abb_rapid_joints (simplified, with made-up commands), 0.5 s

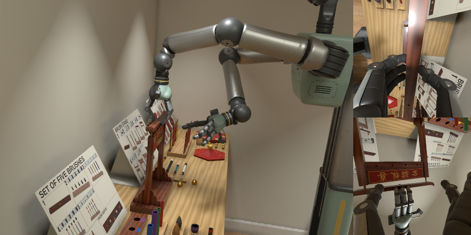R joints 84 1 -136 107 33 -76 6, 530 142 318, 85 41 -34, -43 90 0, 120, tips 0 -70 145, 23 103 129, 0 68 147, -23 103 129. L joints 104 8 -125 57 -73 27 -42, 668 150 354, -1 6 -100, 100 0 -1, 20, tips 0 20 144, 23 -18 147, 0 -19 146, -23 -19 146. Torso joints 928. Base. Camera 394 1558 743, 14 -96 -25, -98 -16 9
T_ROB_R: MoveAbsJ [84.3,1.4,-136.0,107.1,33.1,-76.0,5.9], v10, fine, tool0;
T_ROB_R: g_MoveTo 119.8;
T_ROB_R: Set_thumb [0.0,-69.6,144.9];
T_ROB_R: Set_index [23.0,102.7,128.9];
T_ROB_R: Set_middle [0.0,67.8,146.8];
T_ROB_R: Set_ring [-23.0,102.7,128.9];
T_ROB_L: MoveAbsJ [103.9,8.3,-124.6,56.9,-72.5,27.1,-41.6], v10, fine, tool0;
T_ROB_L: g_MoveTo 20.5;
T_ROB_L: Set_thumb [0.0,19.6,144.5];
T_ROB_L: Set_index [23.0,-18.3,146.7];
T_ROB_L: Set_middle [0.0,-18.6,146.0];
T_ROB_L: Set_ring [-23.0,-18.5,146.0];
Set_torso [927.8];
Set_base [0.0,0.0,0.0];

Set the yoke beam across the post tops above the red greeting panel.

T_ROB_R: g_MoveTo 119.1;
T_ROB_R: Set_thumb [0.0,-68.9,145.0];
T_ROB_R: Set_middle [0.0,67.2,146.8];
T_ROB_R: Set_ring [-23.0,101.8,129.3];
T_ROB_L: MoveAbsJ [102.8,9.1,-123.7,57.4,-71.0,26.4,-41.1], v30, fine, tool0;
T_ROB_L: g_MoveTo 5.6;
T_ROB_L: Set_thumb [0.0,-0.2,136.1];
T_ROB_L: Set_index [23.0,-5.6,142.5];
T_ROB_L: Set_middle [0.0,-7.8,142.1];
T_ROB_L: Set_ring [-23.0,-7.8,142.2];
